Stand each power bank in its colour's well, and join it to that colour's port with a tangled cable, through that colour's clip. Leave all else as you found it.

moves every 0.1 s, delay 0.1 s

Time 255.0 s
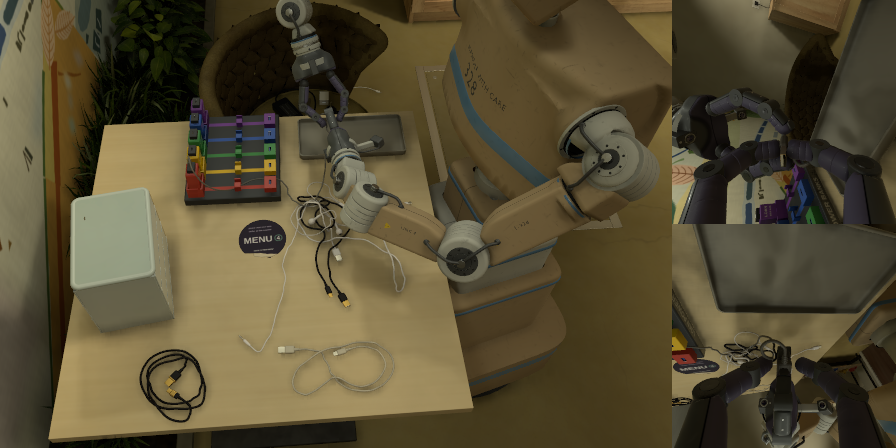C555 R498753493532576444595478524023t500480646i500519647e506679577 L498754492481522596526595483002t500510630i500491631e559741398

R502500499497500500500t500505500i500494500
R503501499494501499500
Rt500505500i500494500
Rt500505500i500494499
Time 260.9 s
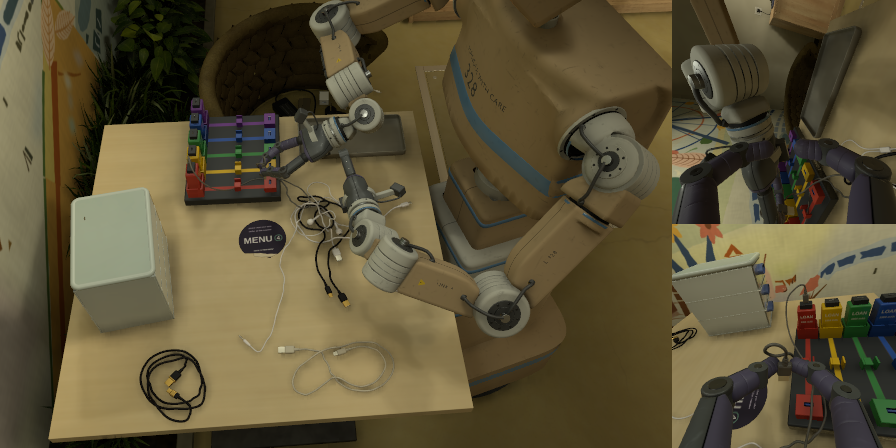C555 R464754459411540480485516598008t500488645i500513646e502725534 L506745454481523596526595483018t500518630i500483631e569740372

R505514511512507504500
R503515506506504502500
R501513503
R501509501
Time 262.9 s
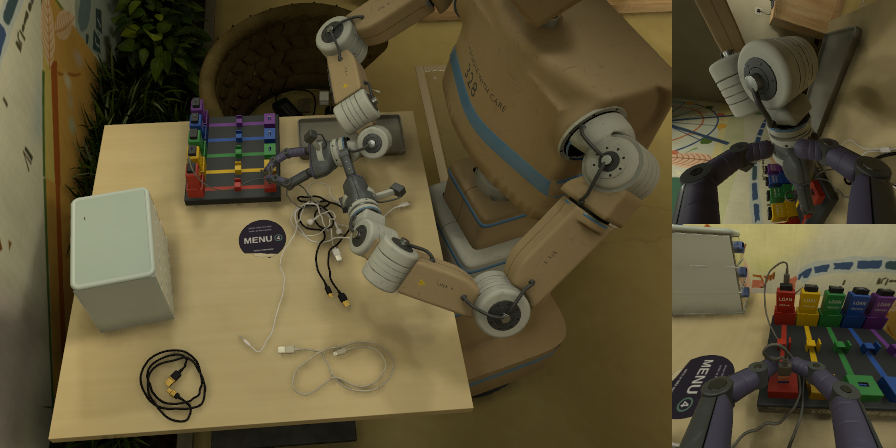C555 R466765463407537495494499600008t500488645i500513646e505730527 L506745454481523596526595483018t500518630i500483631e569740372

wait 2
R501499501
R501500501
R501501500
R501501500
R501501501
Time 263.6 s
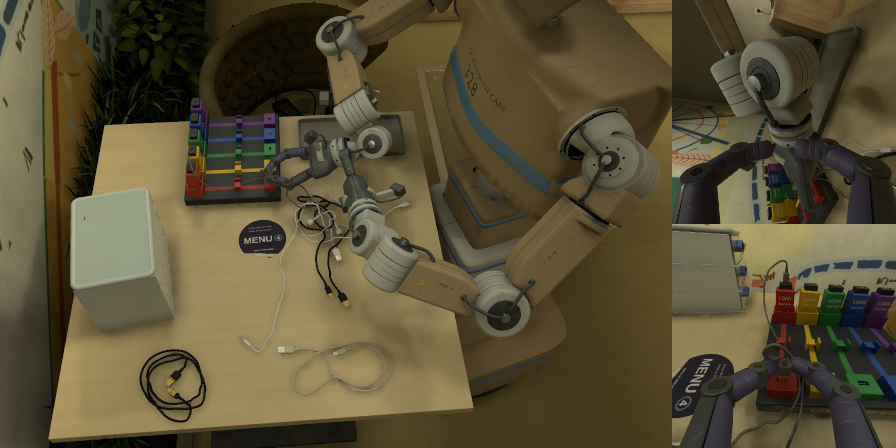C555 R466765463407537495494499600008t500488645i500513646e505730527 L506745454481523596526595483018t500518630i500483631e569740372

R501501501
R501502501
R501503501
R501504501
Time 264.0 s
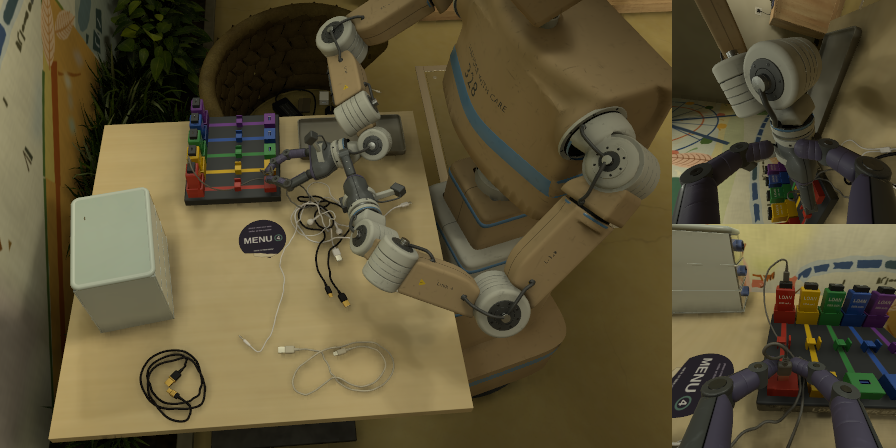C555 R466766463407537495494499600008t500488645i500513646e505730527 L506745454481523596526595483018t500518630i500483631e569740372

hold
R501499501
hold
R501499501
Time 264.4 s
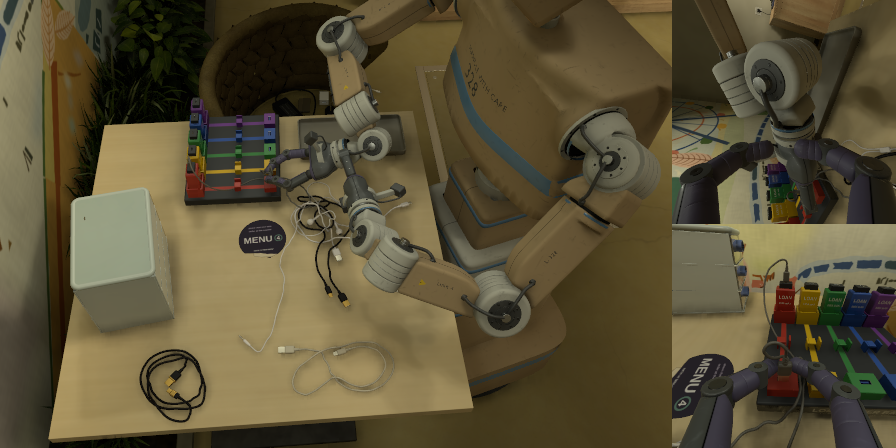C555 R466766463407536495494499600008t500488645i500513646e505730527 L506745453481523596526595483018t500518630i500483631e569740372

hold
hold
hold
R501498501
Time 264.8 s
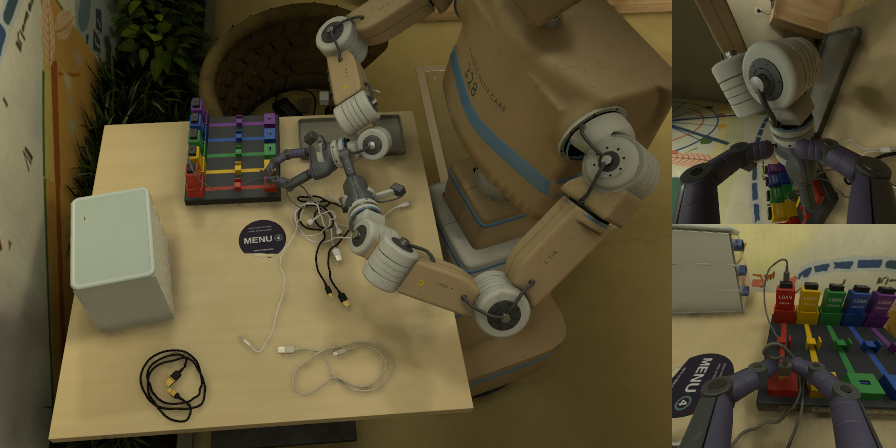C555 R466766463407537495494499600008t500488645i500513646e505730527 L506745454481523596526595483018t500518630i500483631e569740372

R501497501
hold
hold
hold
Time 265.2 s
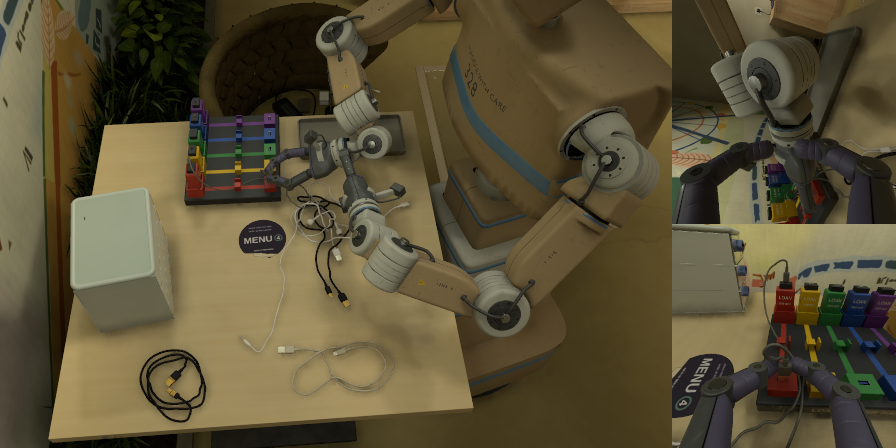C555 R466765463407537495494499600008t500488645i500513646e505730527 L506745454481523596526595483018t500518630i500483631e569740372

hold
R500499500
R500500500
R501500500
R501501500
R501501501
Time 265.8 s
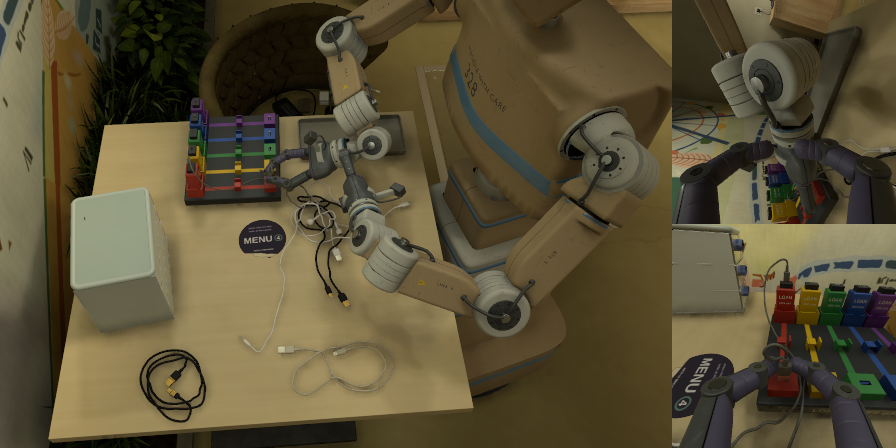C555 R466766463407537495494499600008t500488645i500513646e505730527 L506745454481523596526595483018t500518630i500483631e569740372

R501501501
R501502501
R501502500
R501502500
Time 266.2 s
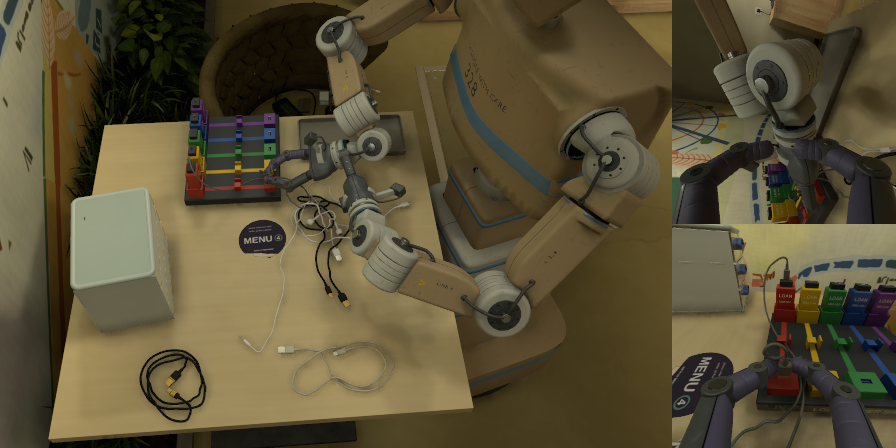C555 R466767463407537495494499600008t500488645i500513646e505730527 L506745454481523596526595483018t500518630i500483631e569740372

R501502501501500499500
R501502501
hold
R501501501500500500500
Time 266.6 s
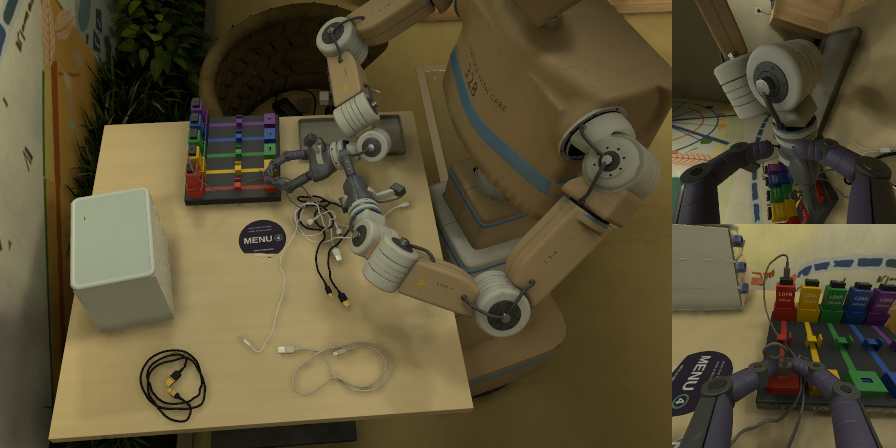C555 R466767463407537496494498600008t500488645i500513646e505730527 L506745454481523596526595483018t500518630i500483631e569740372

hold
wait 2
R501503501
R501504501
R502505501
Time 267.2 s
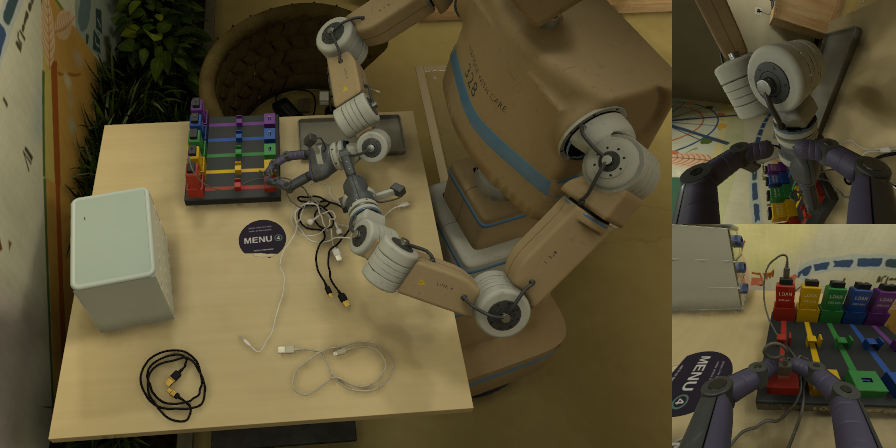C555 R466767463407537496495498600008t500488645i500513646e505730526 L506745454481523596526595483018t500518630i500483631e569740372

R502506501
R501507501
R502508501
R502509501
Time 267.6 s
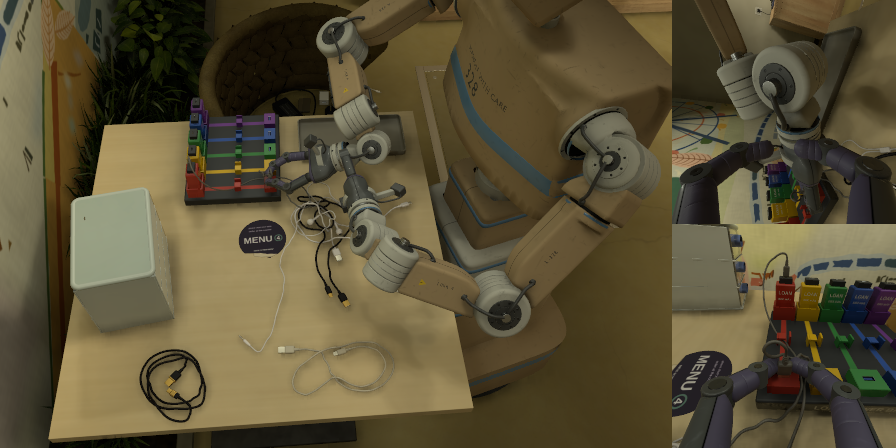C555 R466768463407536496495498600008t500488645i500513646e505730526 L506745453481523596526595483018t500518630i500483631e569740372

R502507501
R502508501
R502508501
hold
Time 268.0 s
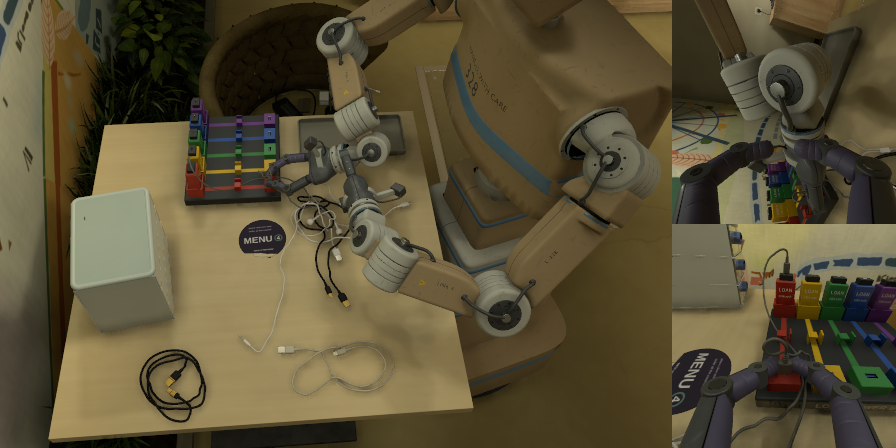C555 R466769463407536496495498600008t500488645i500513646e505729525 L506745454481523596526595483018t500518630i500483631e569740372

R502507501
hold
hold
R502505501t500520490i500469483 L501498494
R502503501t500499500i500499500 L502496486
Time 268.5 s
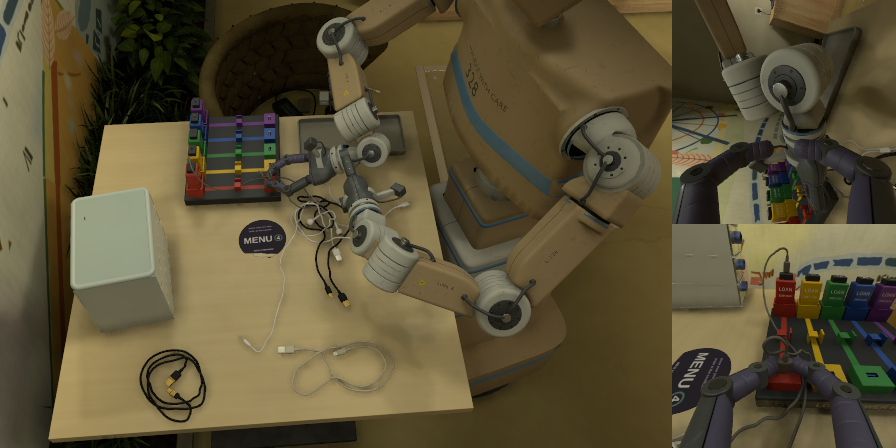C555 R466770463407536496495499600008t500488645i500513646e505729525 L506745453482523596526595483018t500518630i500483631e569740372

R501501501500500500500t500498500i500502500 L504494475e506489481
R501499501t500496500i500503500 L505492466e509485474
R500498500t500494500i500506499 L506491460e510481471
R501497500t500492501i500506500 L507490458e510478472
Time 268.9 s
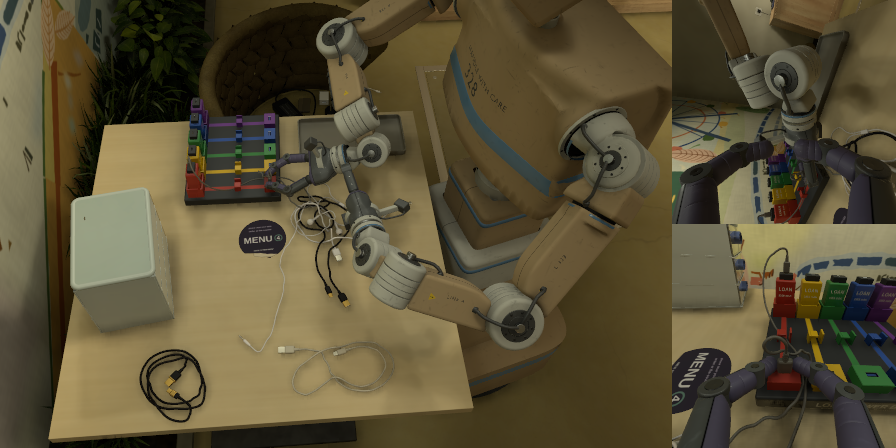C555 R466770463407536496495499600013t500486645i500516647e505730525 L507743443481523596526595483018t500518630i500483631e572736364

R504497501t500493501i500505500 L507490458e510477475
R507497502500500499500t500498501i500501500 L506491463e508477479
R511495502500500498500 L504493473
R515493502498499497500 L503495482
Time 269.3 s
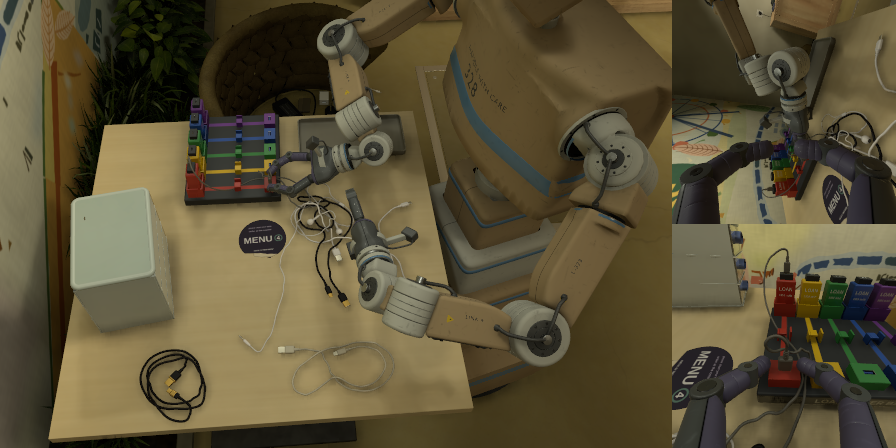C555 R468769463407537496495498600026t500478646i500521647e506731526 L509739423481523596526595483018t500518630i500483631e577727353

R518489503493496495500t500501500 L502498492
R519484505489493492500
R517481507484492488500
R513479509480493484500
